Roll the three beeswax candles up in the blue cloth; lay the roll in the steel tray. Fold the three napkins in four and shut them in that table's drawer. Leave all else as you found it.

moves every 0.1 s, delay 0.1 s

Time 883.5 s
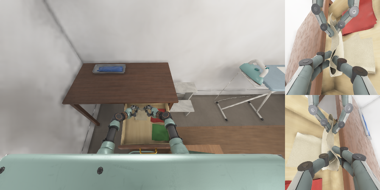C554 R506690350434550555499425566000t500495645i512507648m488508646e549630244 L486690350557554562501575434000t500508647i512492648m488488648e450630239 E500555

R500467499505498503500 L500467499505502498500
R500467498505498502500 L500467498505503498500
R500466498505497502500 L500466498505503498500
R500468498505497502500 L499468498505502498500
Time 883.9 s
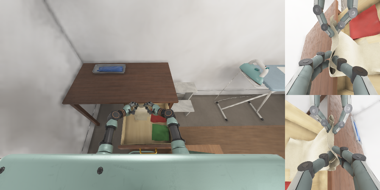C554 R506674349430544556499421561000t500495645i512507648m488508646e549630239 L486674349561548563501579439000t500508647i512492649m488488648e450630235 E500555

R500470498504498502500 L500470499504502498500
R500473498503498502500 L500474498503502498500
R500474498502498502500 L500475498503502499500
R500477498502498501500 L500476498502501499500
